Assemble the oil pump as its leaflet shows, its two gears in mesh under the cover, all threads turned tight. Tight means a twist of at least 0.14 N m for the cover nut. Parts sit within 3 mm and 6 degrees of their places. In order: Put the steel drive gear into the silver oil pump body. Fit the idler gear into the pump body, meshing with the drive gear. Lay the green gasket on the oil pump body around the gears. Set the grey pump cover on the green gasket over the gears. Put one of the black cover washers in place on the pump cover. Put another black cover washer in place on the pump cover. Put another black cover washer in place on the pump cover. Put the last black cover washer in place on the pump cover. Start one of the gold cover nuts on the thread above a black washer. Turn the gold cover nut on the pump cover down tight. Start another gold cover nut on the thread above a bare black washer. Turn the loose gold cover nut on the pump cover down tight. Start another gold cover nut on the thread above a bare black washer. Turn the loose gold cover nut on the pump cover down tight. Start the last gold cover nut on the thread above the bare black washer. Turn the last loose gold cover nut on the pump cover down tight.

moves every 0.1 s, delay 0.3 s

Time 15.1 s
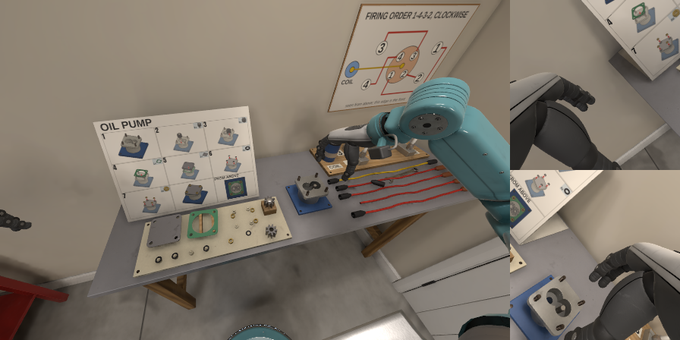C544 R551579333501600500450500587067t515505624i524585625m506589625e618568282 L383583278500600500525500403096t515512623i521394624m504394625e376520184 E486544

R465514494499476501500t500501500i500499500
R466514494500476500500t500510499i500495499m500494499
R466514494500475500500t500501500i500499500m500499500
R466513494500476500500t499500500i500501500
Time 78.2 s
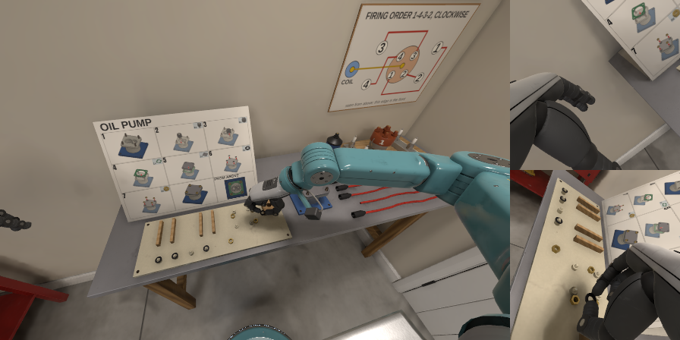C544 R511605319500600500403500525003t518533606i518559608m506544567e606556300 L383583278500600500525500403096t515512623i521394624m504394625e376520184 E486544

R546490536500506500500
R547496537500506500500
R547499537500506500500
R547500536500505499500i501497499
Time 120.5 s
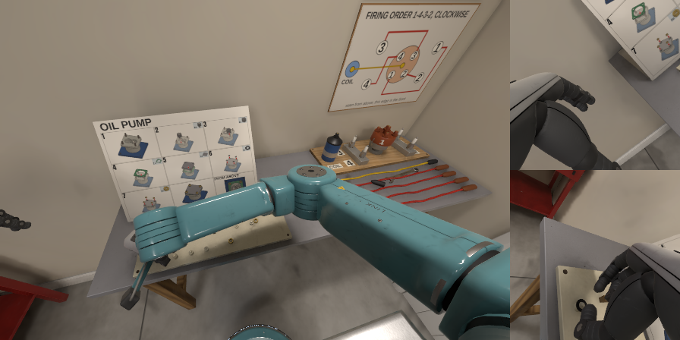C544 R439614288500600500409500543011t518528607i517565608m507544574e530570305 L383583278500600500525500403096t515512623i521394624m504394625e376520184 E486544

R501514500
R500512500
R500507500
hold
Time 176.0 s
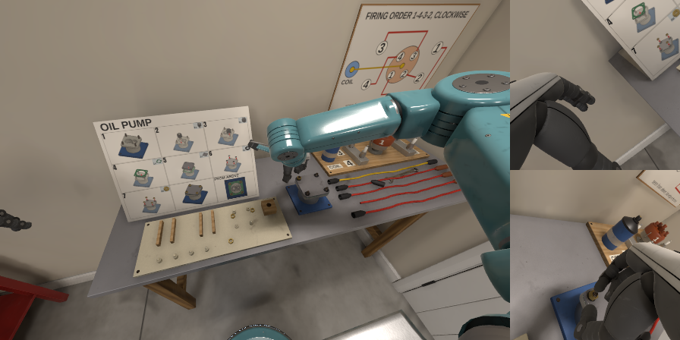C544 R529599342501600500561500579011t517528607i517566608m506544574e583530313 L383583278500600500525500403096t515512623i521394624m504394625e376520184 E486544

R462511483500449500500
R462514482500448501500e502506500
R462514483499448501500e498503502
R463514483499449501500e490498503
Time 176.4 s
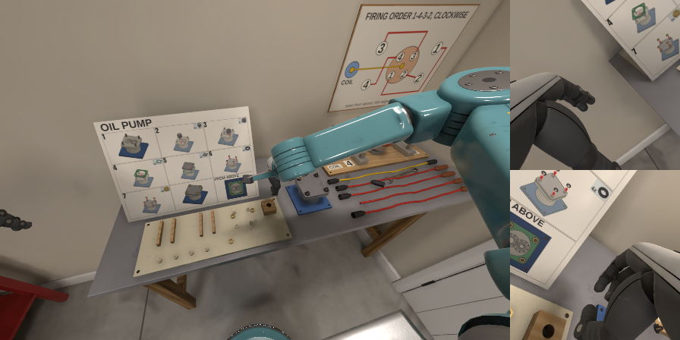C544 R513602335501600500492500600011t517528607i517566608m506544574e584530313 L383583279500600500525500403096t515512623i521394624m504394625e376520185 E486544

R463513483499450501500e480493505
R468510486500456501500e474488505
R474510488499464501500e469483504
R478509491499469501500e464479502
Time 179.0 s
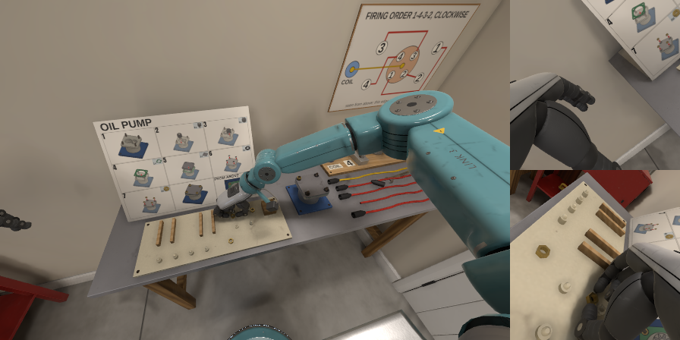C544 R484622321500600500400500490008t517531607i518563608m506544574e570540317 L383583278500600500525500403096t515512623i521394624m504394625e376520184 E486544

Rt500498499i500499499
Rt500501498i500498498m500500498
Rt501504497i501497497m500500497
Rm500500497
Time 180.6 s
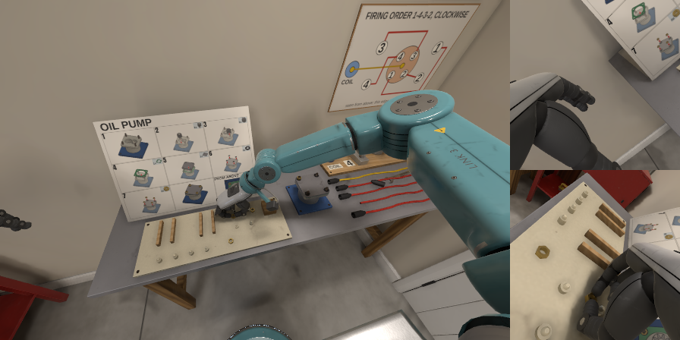C544 R484621321500600500400500490001t518534606i519557608m507544564e570539317 L383583278500600500525500403096t515512623i521394624m504394625e376520184 E486544

R507482502500502500500e511486497
R521484504500505500500e524486494
R537485507500508500500e536485490
R549483509500511500500e547485484
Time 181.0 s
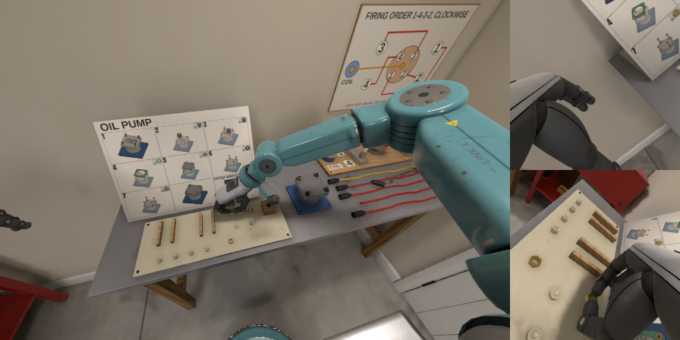C544 R484614321500600500400500490002t518534606i519557608m507545563e571535317 L383583278500600500525500403096t515512623i521394624m504394625e376520184 E486544

R555480511500513500500e555487477
R558479511500514500500e557491471
R558481511499514500500e556503467
R558484512499513500500e552510464
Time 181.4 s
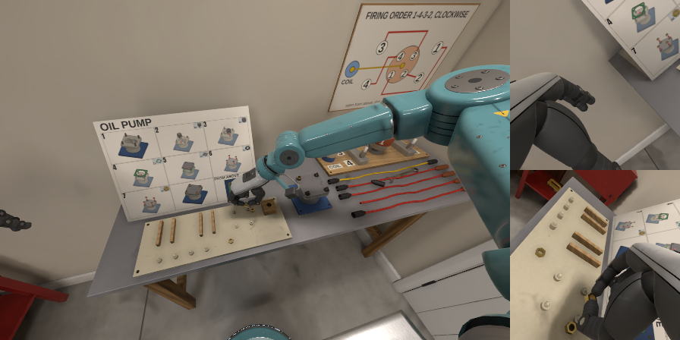C544 R500606324500600501400500504002t518534606i519557608m507545563e591527310 L383583278500600500525500403096t515512623i521394624m504394625e376520184 E486544

R560489512500513499500
R561493512500513499500
R561497512500514499500
R560499512500514499500
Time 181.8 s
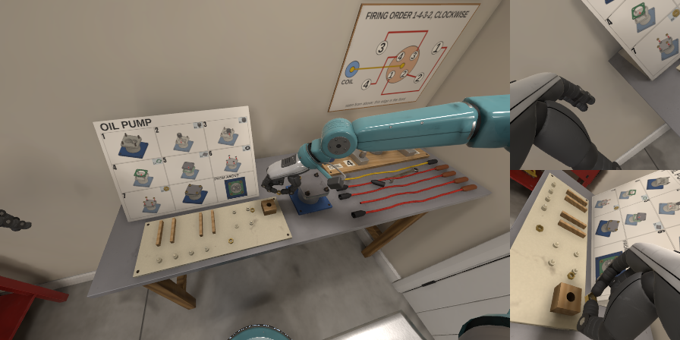C544 R521599328499600500402499521002t518534606i519557608m507545563e609529299 L383583278500600500525500403096t515512623i521394624m504394625e376520184 E486544

R551504510500513499500
R537510507499513500500
R521511504500511500500
R508507502500506499500
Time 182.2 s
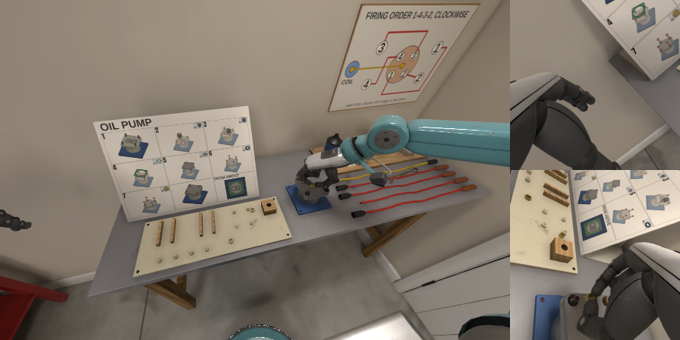C544 R547597333500600501408499540002t518534606i519557608m507545563e625535281 L383583278500600500525500403096t515512623i521394624m504394625e376520184 E486544

hold
hold
hold
R500501500
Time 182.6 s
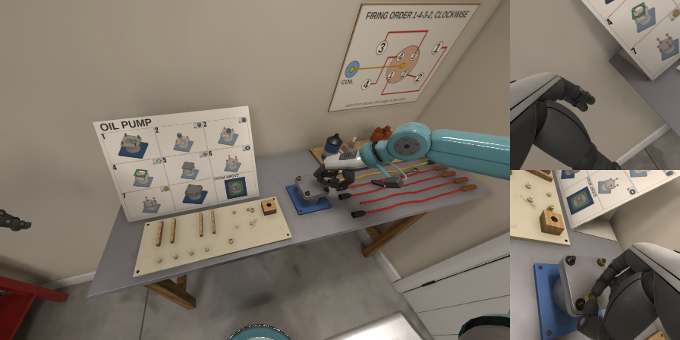C544 R557601335500600500415499553002t518534606i519557608m507545563e629539274 L383583278500600500525500403096t515512623i521394624m504394625e376520184 E486544

R500502501t500504498i501494496
R500504501
R500504501
hold
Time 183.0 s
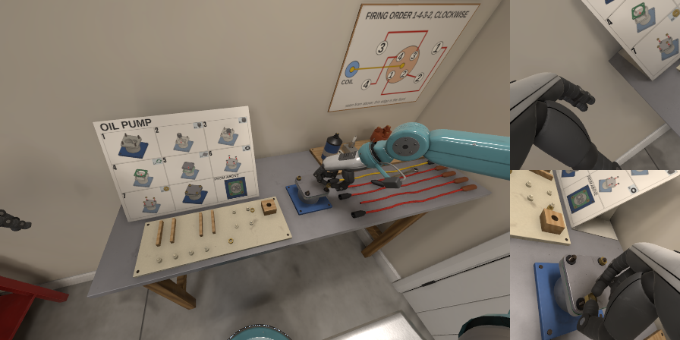C544 R557601335500600500415500553002t518534606i519557608m507545563e628539275 L383583278500600500525500403096t515512623i521394624m504394625e376520184 E486544

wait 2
R499500500
R499501500
R500503500
R500504500
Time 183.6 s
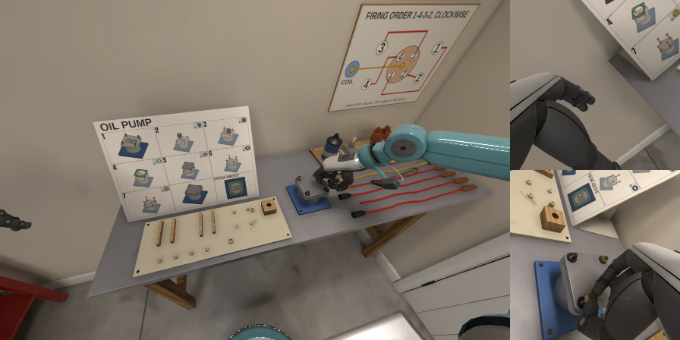C544 R557602335500600500415500553002t518534606i518557608m507545563e628539275 L383583278500600500525500403096t515512623i521394624m504394625e376520184 E486544

R500505500
R500504500
R500503500
hold
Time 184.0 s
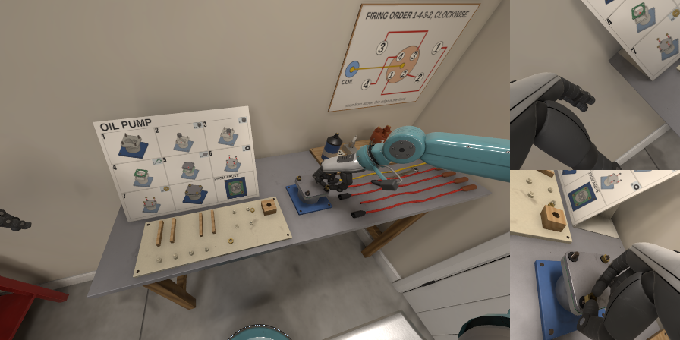C544 R557604335500600500415500553002t518534606i518557608m507545563e628539275 L383583278500600500525500403096t515512623i521394624m504394625e376520184 E486544

hold
R500501499500516500500t500506498i502493496
R501502499500531500500
R501502499500539500500i501492496
R501502498500541500500
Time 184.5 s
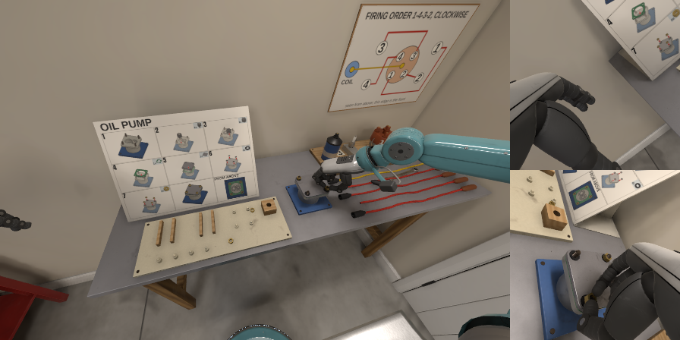C544 R557604336500600500415500553002t518534606i519557608m507545563e628539276 L383583278500600500525500403096t515512623i521394624m504394625e376520184 E486544

R501501498500543500500e494503510
R501501499500546500500
R501501498500550500500
R500501498501553500500
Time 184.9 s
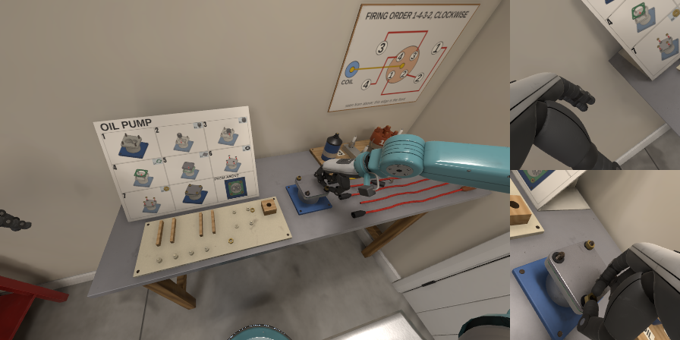C544 R558605335501600500450501587002t518534606i518557608m507545563e628540274 L383583278500600500525500403096t515512623i521394624m504394625e376520184 E486544

R500501498501554500500e465496546
R499501498501553500500e460494545
R499501498500553500500
R499501498500553500500e461501533
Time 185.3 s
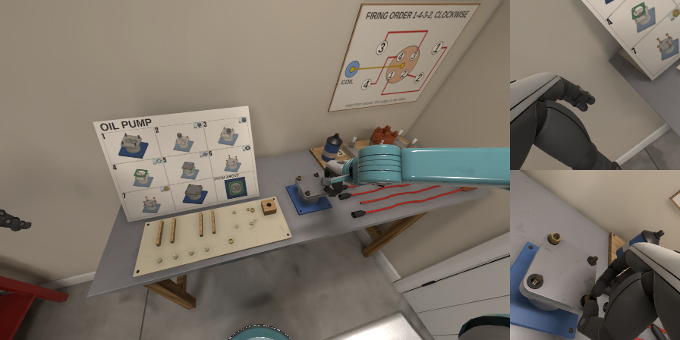C544 R558604335500600499518501598002t518534606i518557608m507545563e621540286 L383583278500600500525500403096t515512623i521394624m504394625e376520184 E486544

R499502498500552499500t500505498i501494496e463497528
R499501499500536499500t500502499i500497498
R499501500500516499500t500499500i500501500
Re497497502
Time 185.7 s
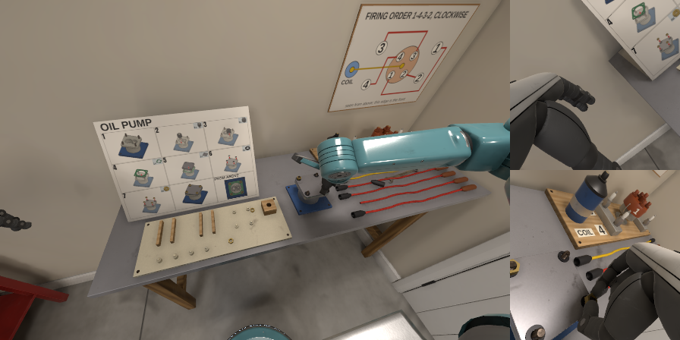C544 R558605334499600500580501559002t518534606i518557608m507545563e606539302 L383583278500600500525500403096t515512623i521394624m504394625e376520185 E486544

Rt500498500i500502500
Rt500497501i499502500
Rt500495501i499504500
Rt500497500m500500501
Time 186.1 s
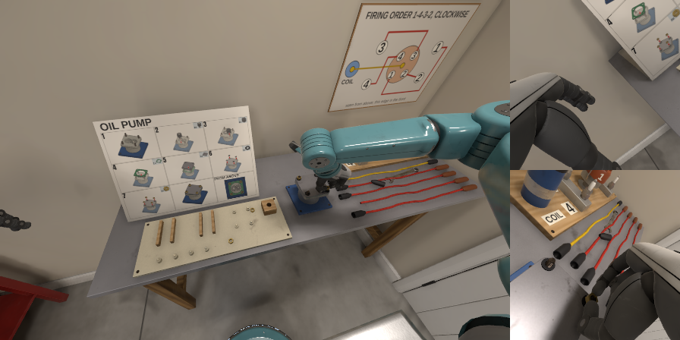C544 R558605334500600500595500531003t517533606i518558608m507545563e599538307 L383583278500600500525500403096t515512623i521394624m504394625e376520184 E486544

R500500500500492500500t500500499i499503500m500499505
R500500501500470500500i500502500m500498507
R500500502500451500500i500501500m500499507
R500500501500443501500t500501500m500500506e539495468
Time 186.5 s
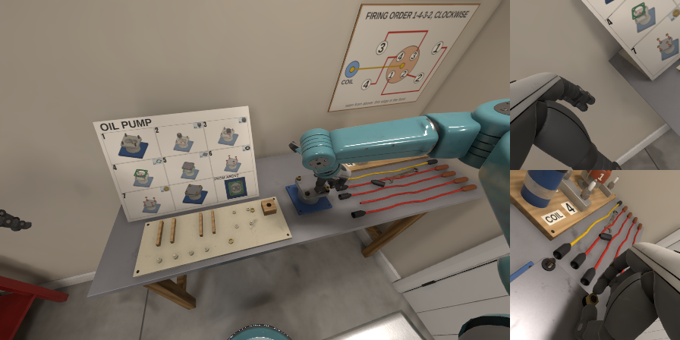C544 R558605334500600500595500531010t517529607i518562608m507545563e599537307 L383583278500600500525500403096t515512623i521394624m504394625e376520184 E486544

R500500501500442501500m500501504
R500499501500442500500m500500503
R500499501500443500500
R500500501500446500500
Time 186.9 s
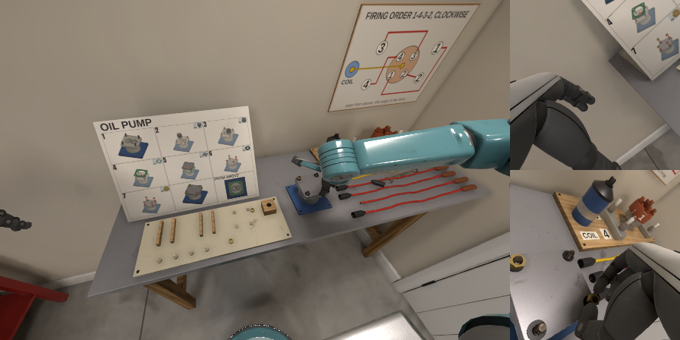C544 R558605334500600500562500578008t517530606i518564608m507543571e610536299 L383583278500600500525500403096t515512623i521394624m504394625e376520184 E486544

R500500501500449501500
R500500501500454501500
R500500502500459501500
R500500502500461501500
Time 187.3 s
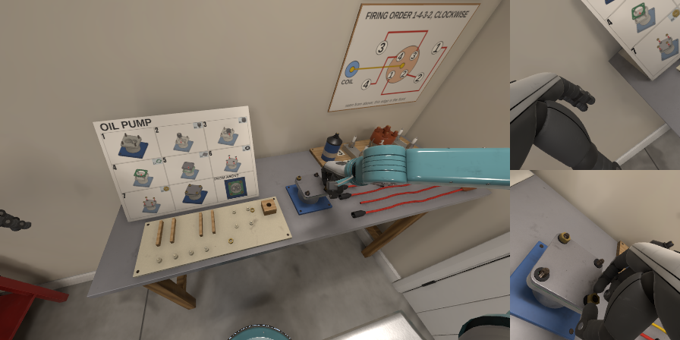C544 R557605334501600499486501599008t517530606i518564608m507543574e625539280 L383583278500600500525500403096t515512623i521394624m504394625e376520184 E486544

R499499502500461501500
R500500501500461500500
R499500500500460500500
R499500500500456500500
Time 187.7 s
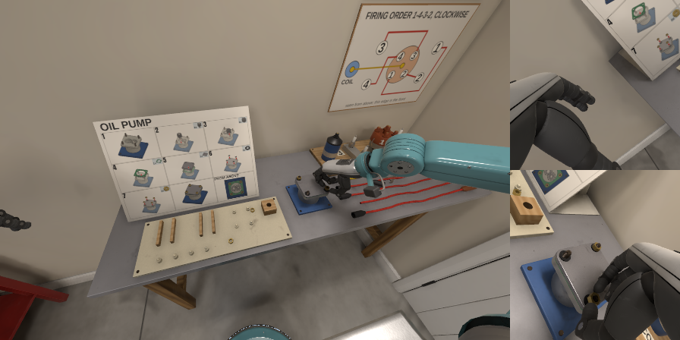C544 R557605335500600499431501572008t517530606i518564608m507543574e629540274 L383583278500600500525500403096t515512623i521394624m504394625e376520184 E486544

R498500500500452501500
R497500499500447501500
R497500499500444500500
R498499499500442500500
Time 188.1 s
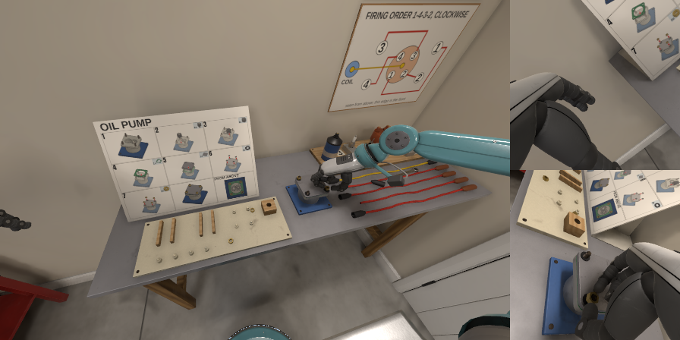C544 R557605335501600500403501523008t517530606i518564608m507543574e625539280 L383583278500600500525500403096t515512623i521394624m504394625e376520184 E486544

R499499499500442500500e462500538
R499500498500442500500
R500501499500442499500e461494529
R500500499501441499500
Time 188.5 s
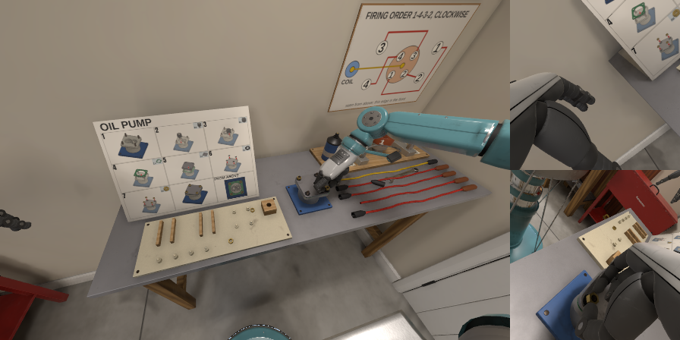C544 R556605335500600500421499438008t517530606i518564608m507543574e610540299 L383583278500600500525500403096t515512623i521394624m504394625e376520184 E486544

R501499499501441499500e469492518
R501500498500442499500
R501500499500442499500e482493508
R501500500500442500500
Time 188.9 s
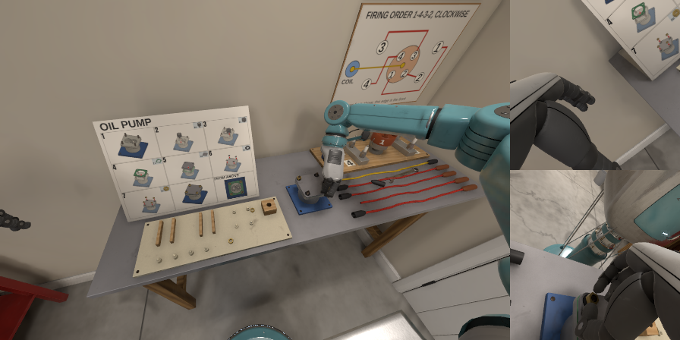C544 R556605334499600500482500402008t517530606i518564608m507543574e599538307 L383583278500600500525500403096t515512623i521394624m504394625e376520184 E486544

R501500500500443500500t500501500i500499500e494491502
R501501499500459500500t500505500i500495500
R500500500500481500500
Ri501495500
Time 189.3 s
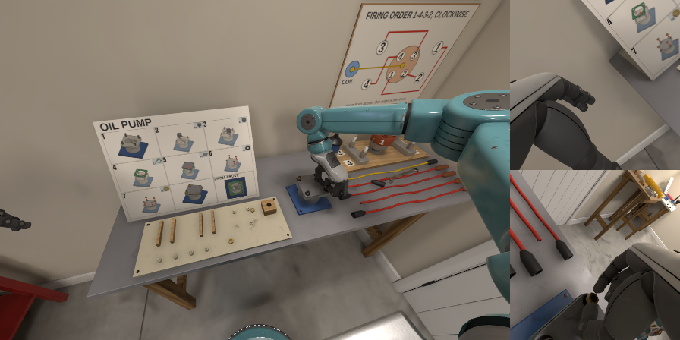C544 R556605334500600500562500421008t517530606i518564608m507543574e591536311 L383583278500600500525500403096t515512623i521394624m504394625e376520184 E486544

Rt500497500i501495500
Rt501500499i501497498
R500500500501501500500t501505497i501494496m500500498
R499501500501517500500t501510495i501491494m500500497
